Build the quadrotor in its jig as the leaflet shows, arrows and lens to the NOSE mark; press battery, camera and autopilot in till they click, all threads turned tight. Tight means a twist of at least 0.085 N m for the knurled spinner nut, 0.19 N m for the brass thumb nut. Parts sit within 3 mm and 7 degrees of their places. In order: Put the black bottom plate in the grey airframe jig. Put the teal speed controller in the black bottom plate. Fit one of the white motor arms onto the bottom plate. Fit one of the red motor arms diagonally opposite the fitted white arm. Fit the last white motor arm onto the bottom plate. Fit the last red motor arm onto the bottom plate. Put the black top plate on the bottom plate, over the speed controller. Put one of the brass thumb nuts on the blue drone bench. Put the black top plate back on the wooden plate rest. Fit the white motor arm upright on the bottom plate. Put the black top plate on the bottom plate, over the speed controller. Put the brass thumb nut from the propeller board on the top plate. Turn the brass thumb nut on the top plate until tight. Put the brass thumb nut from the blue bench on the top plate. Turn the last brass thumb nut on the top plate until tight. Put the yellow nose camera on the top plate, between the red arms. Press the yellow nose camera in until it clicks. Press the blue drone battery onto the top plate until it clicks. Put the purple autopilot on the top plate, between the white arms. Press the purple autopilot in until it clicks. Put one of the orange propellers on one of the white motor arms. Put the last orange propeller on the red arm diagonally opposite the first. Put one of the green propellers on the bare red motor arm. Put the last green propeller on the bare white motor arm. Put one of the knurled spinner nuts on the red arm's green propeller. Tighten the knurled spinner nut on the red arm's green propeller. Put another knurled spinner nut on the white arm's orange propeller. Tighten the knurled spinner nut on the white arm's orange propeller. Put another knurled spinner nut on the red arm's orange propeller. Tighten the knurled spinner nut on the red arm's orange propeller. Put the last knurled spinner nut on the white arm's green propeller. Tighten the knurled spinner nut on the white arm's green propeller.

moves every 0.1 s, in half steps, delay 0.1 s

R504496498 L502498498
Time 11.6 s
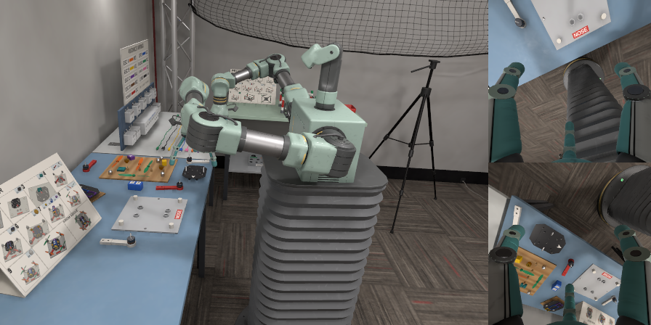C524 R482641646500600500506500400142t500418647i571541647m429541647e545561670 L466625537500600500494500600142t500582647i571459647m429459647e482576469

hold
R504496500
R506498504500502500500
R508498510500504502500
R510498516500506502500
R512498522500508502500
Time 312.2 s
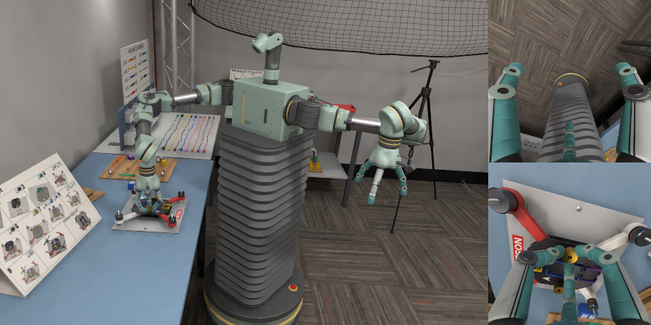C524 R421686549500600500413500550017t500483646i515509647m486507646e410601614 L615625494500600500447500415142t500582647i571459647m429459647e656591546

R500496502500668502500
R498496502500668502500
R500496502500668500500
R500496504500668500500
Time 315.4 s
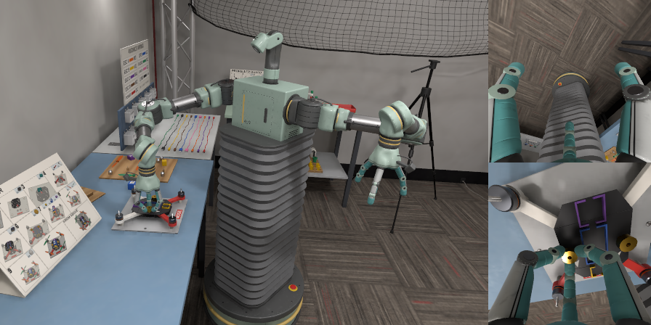C524 R421686549500600501578499563018t500483646i515509646m486510646e410610616 L615625494500600500447500415142t500582647i571459647m429459647e656591546

R500496502500572500500
R500496504500572500500t500516492i478489487m517486488
R500496504500572500500t500518490i475488484m518484486
R500496504500572500500t500520489i472488482m520482484
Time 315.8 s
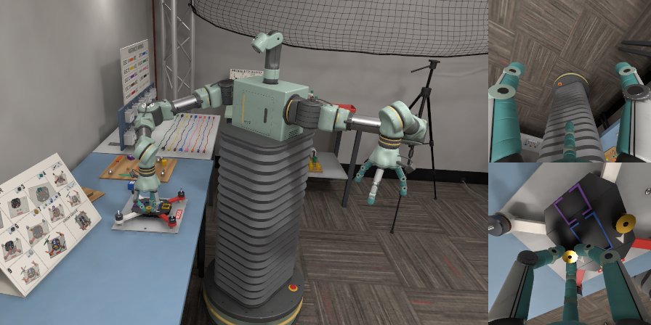C524 R421686548500600501595499530018t500483646i516507646m488510646e411613617 L615625494500600500447500415142t500582647i571459647m429459647e656591546

R500496504500572500500t500521488i471487481m521481483
R500496504500572500500
R500496504500572500500i471488481m520480483
R500496504500570500500
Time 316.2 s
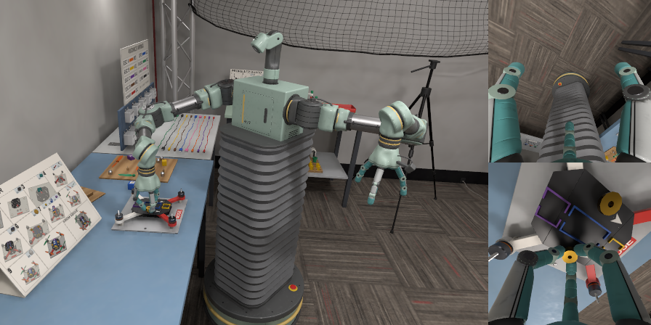C524 R421686548500600500600500492017t500484646i516507646m488511645e411615617 L615625494500600500447500415142t500582647i571459647m429459647e656591546

R500496504500560500500
R500496504498546500500
R500496504498534500500i470490481m519478483
R500496504500528500500
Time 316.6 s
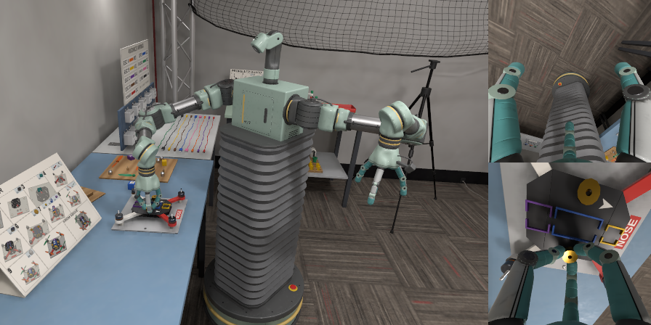C524 R421686548500600500594500465018t500484646i517506646m489511645e411617618 L615625494500600500447500415142t500582647i571459647m429459647e656591546

R500496504500526500500t501521488m518476483
R500496504500524500500
R502496504500524500500t501521488i469492480m517475483
R502496504500524500500
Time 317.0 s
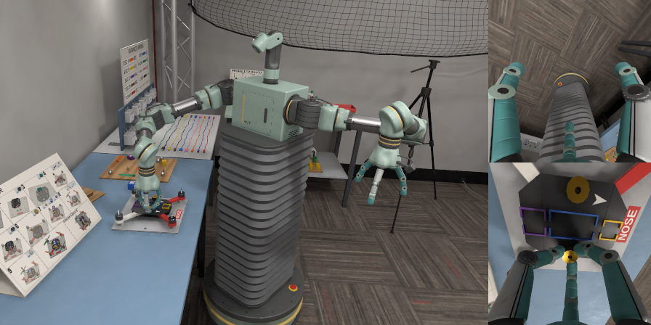C524 R421686548500600500588500453018t500484646i516506646m488511645e412618618 L615625494500600500447500415142t500582647i571459647m429459647e656591546

R502496504500526500500
R500496504500526500500t501521488i469492481m516474483
R500496504500526500500
R500498504500494500500
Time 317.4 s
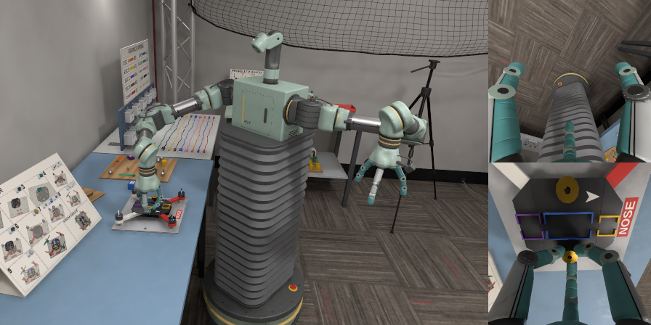C524 R421686548500600500583500444017t500483646i516507646m488511645e412618618 L615625494500600500447500415142t500582647i571459647m429459647e656591546

Rt501521488i469493481m516472483
hold
R500496504
hold
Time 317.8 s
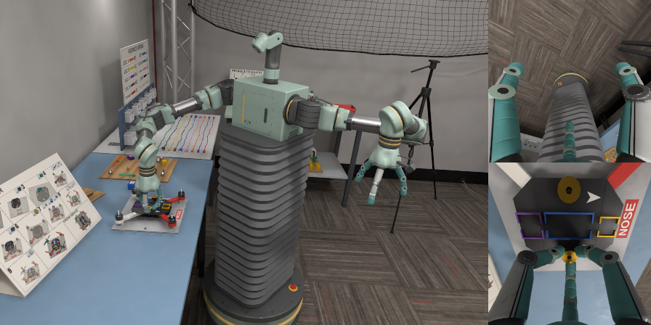C524 R421686548500600500585500448017t500483646i513509646m487510646e412618618 L615625494500600500447500415142t500582647i571459647m429459647e656591546

Rt501513494i482493491m514484490
Rt500502499i497498499m502497499
Rt500499500i501500500m499501500
Rt500498500i502501500m498501500
Rt500497499i502502499m497501499
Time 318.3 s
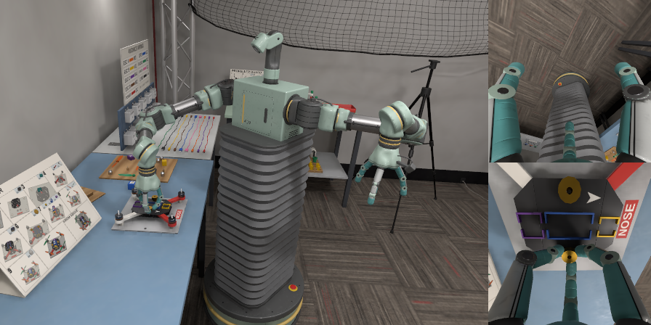C524 R421686549500600500585500447022t500481647i516510646m486512646e412618618 L615625494500600500447500415142t500582647i571459647m429459647e656591546

Rt500496500i503502500m496500500
Rt500497500i503502500
Ri502501500m498500500
Ri502500500m498500500
Rt500499500m498500500
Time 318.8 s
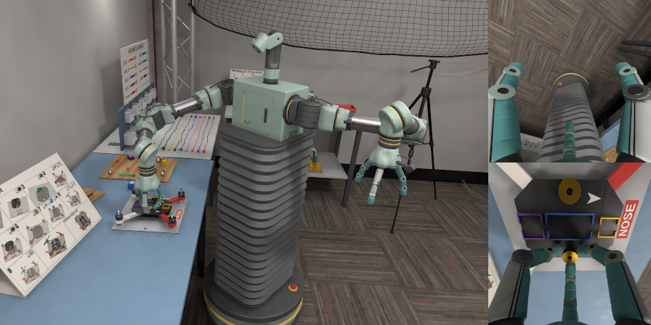C524 R421686549500600500585500447029t500477646i519512646m481512646e412618618 L615625494500600500447500415142t500582647i571459647m429459647e656591546

R500492502i502500500
R500480502
R500468508500498500500t500495500i504502500m495502500
R500460522500490500500
R497460544500478500500
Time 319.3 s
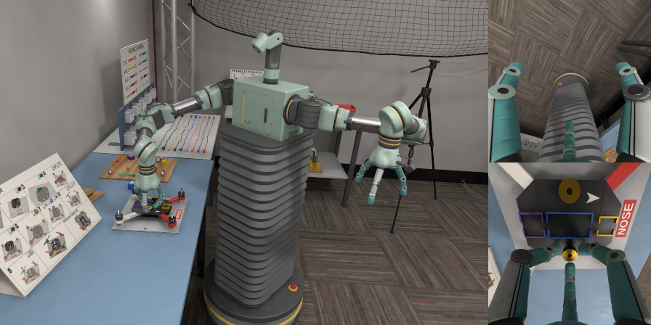C524 R421683549500600500585500447035t500474646i522513646m478513646e411616619 L615625494500600500447500415142t500582647i571459647m429459647e656591546

R493464578500460500500
R491468608500442500500
R488474638500428498500
R488478654500418498500
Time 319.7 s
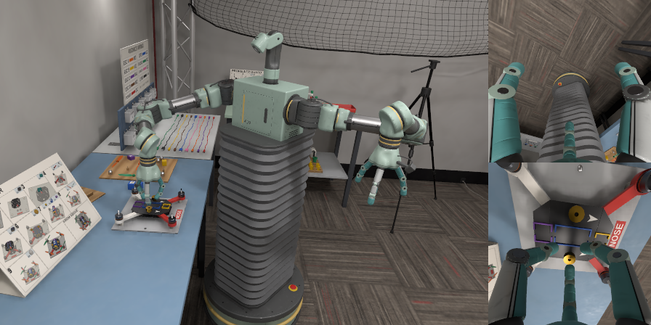C524 R420678560500600500594500467040t500472646i524514646m476514646e405611631 L615625494500600500447500415142t500582647i571459647m429459647e656591546

R488484664500412498500
R488488666500410500500
R488490668500410500500
R488492668500410500500
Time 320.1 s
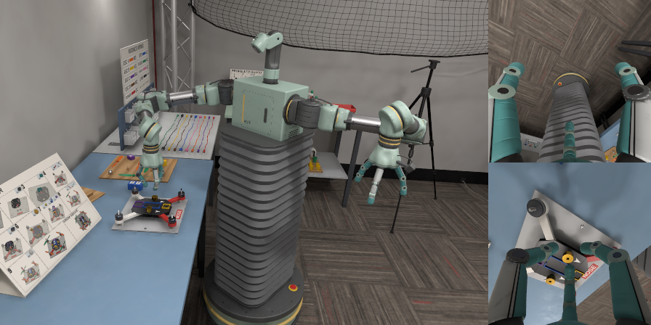C524 R418675585500600500599500513040t500472646i524514646m476514646e401606656 L615625494500600500447500415142t500582647i571459647m429459647e656591546

R488494668500410498500
R488498668502410498500
R488498668502410498500
R488500666502410500500
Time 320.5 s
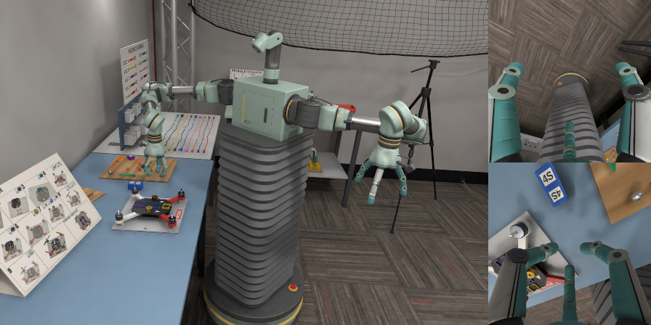C524 R416675610500600500582500557040t500472646i524514646m476514646e404600681 L615625494500600500447500415142t500582647i571459647m429459647e656591546

R490502666500410500500
R490506666500410500500
R490508666500410500500
R488510666500410500500
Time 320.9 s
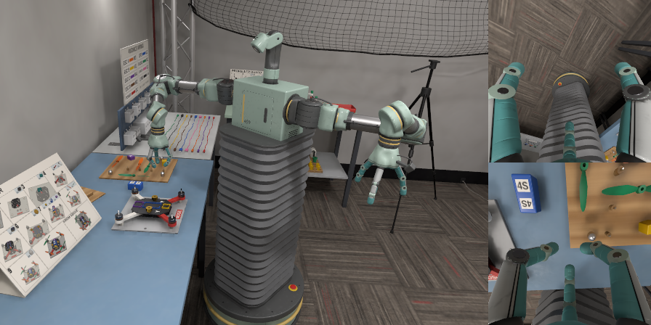C524 R414675633500600500551500586040t500472646i524514646m476514646e411597700 L614625494500600500447500415142t500582647i571459647m429459647e656591546

R488512666500410500500
R488516660500412500500e605466609
R490522646500420500500e593468585
R491526622500434500500e573474561
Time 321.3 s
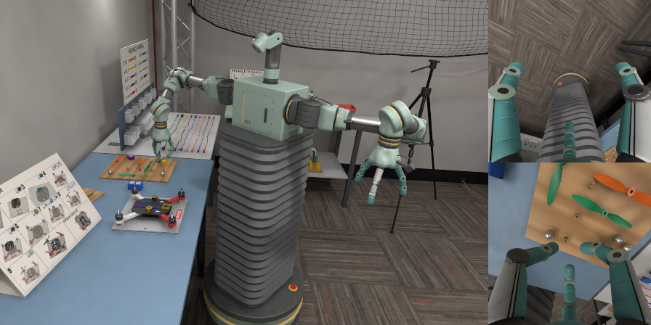C524 R412678661500600500500500600040t500472646i524514646m476514646e431590725 L614625494500600500447500415142t500582647i571459647m429459647e656591545

R495532588500452500500e546486535
R495534556500470500500
R500528528
R500516512
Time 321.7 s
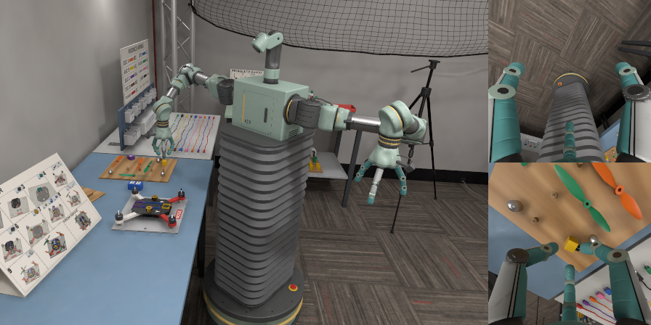C524 R411683675501600500475500597040t500472646i524514646m476514646e437588729 L615625494500600500447500415142t500582647i571459647m429459647e656591545

hold
hold
hold
R500514500500502502500t500502500i499500500m501499500
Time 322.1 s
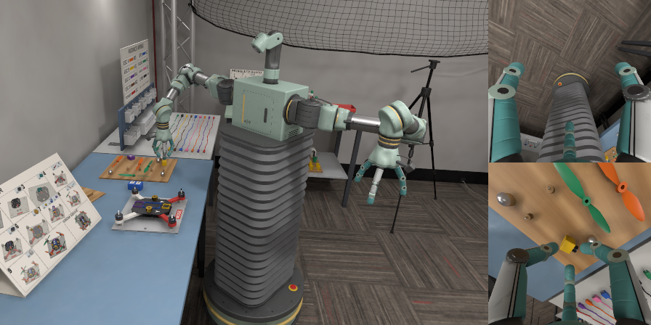C524 R411685676501600500473500596040t500472646i524514646m476514646e437589729 L614625494500600500447500415142t500582647i571459647m429459647e656591545

R500528500i497498499m503498499
R500540500i499500500m501499500
R500544500t500503499i495497499m505497499
R502534502t500499501i501501501m499501501
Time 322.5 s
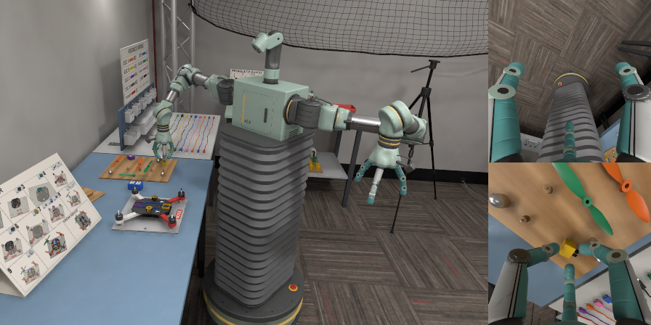C524 R411689675500600500474500597036t500474646i522513646m477513646e435589728 L614625494500600500447500415142t500582647i571459647m429459647e656591545

R502522502t500499501m499500501
R502510502m498501501
Ri501500500
hold
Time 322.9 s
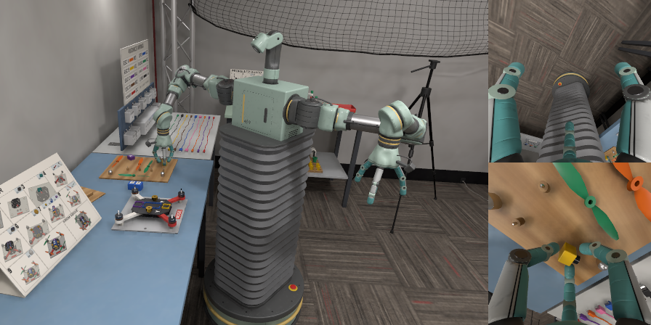C524 R411693675500600500474500597037t500473647i523513647m477513647e433591726 L614625494500600500447500415142t500582647i571459647m429459647e656591545

Rt500505500i496498500m504498500
Rt500506500i496498500m505497500
Rt500506500i496498500
Rt500506500i496497500m505497500
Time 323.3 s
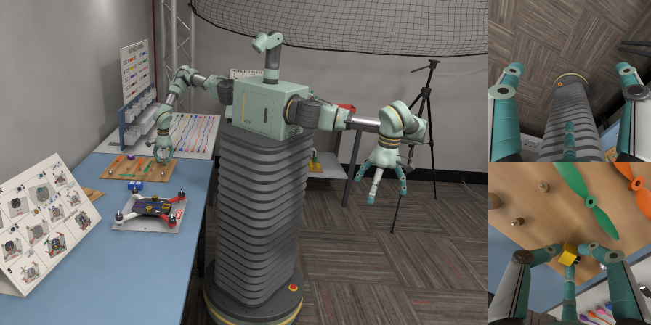C524 R411693675500600500474500597028t500478647i519511647m481511647e433591726 L614625494500600500447500415142t500582647i571459647m429459647e656591545

Rt500504500i496497500m505497500
Rt500502499i499499500m502499499
Rt500508496i492495496m509495495
Rt500514493i484491491m516490490
Rt500518491i479488487m521487487
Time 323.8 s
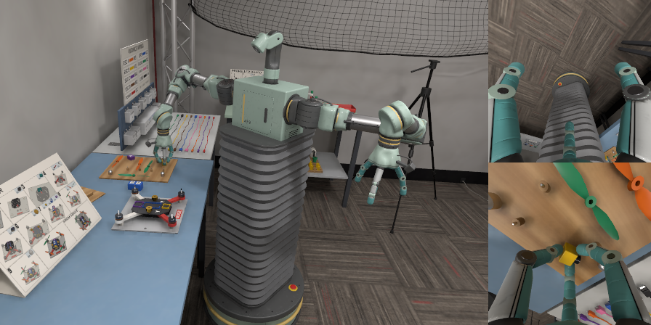C524 R411693675500600500474500597024t500481647i518510647m483510647e433591726 L614625494500600500447500415142t500582647i571459647m429459647e656591545

Rt500517492i480489488m520488488
Rt500511495i486493493m514492493
hold
hold
R502484502
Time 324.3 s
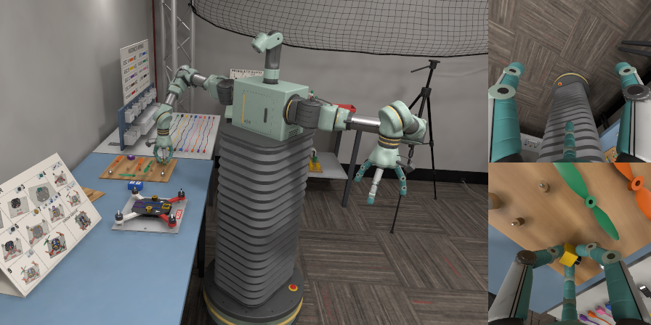C524 R411693675500600500474500597023t500482646i517510646m483510646e433591726 L614625494500600500447500415142t500582647i571459647m429459647e656591545

R502472498500502500500
R506460482500510500500
R510456458500520500500
R519456422500536500500
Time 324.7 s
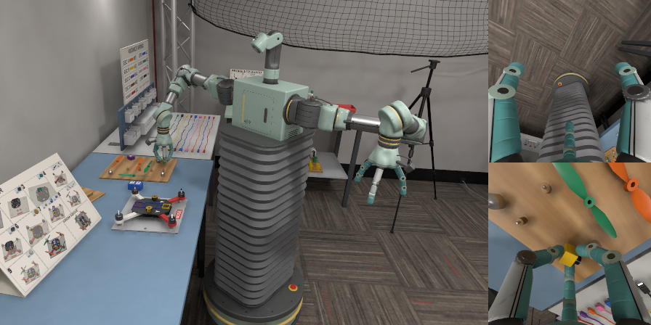C524 R411689674500600500476500597023t500482646i517510646m483510646e434590727 L614625494500600500447500415142t500582647i571459647m429459647e656591545

R523458390500552500500
R530460364500564500500
R532464350500570500500t500512495i484492492m516491492
R536468344500574500500t500513494i483491490m518490490
